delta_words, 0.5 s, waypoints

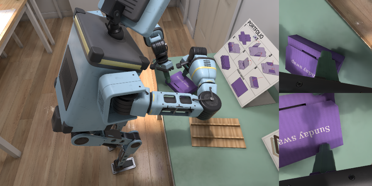R 218 871 830, -17 95 25, -53 -30 79, 0. L 119 874 785, 27 88 -39, -50 47 72, 0. Base. Camera 918, -5 78 62, 100 6 0

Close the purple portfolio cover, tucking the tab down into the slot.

R right 11 up 35 near 10 tipnear 1 open 23 L left 3 up 34 tipaway 1 ccw 1 open 35 B500500500
